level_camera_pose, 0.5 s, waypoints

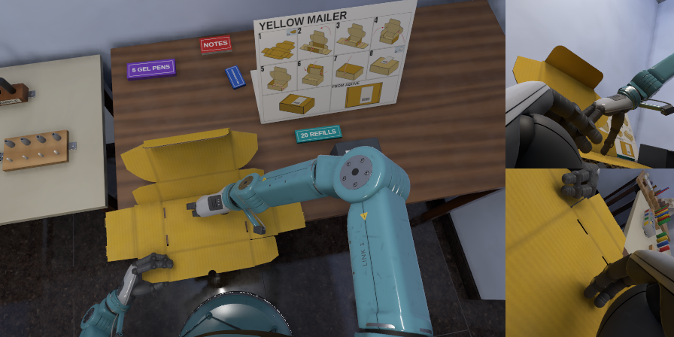R -98 938 225, -6 97 24, -99 -2 -17, 64, tips 15 7 125, 21 86 125, 4 86 125. L -205 942 58, 96 13 25, 12 62 -77, 24, tips 15 -26 125, 21 -65 126, 4 -66 125. Base. Camera 1736, 1 94 34, 100 -1 0
R475735306494597524401498483064t500500500i500500500m500500500 L449736265596513525512562423024t500500500i500500500m500500500 B500500500

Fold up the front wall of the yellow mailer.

R476738306495597524401499483062t503505500i502506500m500499500 L448724272590534528514539409012t501495499
